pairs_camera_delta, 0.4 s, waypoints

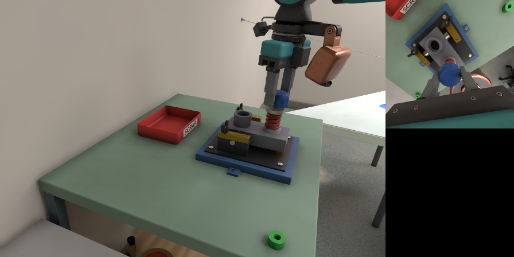R 184 -67 611, -4 90 43, 75 -26 61, 48. Camera 1190, 4 -90 -43

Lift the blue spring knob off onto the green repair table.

position x=+2 y=-25 z=-12 rotation rx=-0.4 ry=-0.1 rz=-0.4 grip=-12
